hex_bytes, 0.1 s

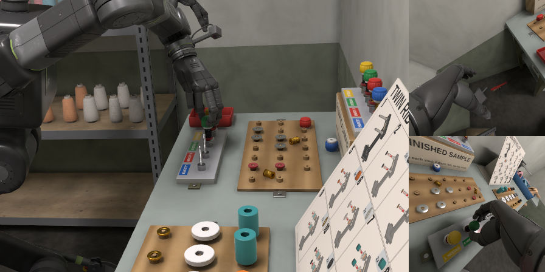R -24 423 1116, 1 100 -3, 48 -3 -88, 31, tips 15 24 124, 24 70 125, 6 70 125, -10 40 66, -22 39 60. L -79 312 1563, 0 100 0, -99 0 -12, 96, tips 15 12 123, 21 -106 124, 4 -106 125, -13 -107 122, -28 -104 102. Base. Camera 508, -3 39 92, 100 7 0

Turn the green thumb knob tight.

8008008007F581C574ACB800800800800800800800800800800800800800800800800800800800800800000800800800800800800800800800800800800800800800800800800
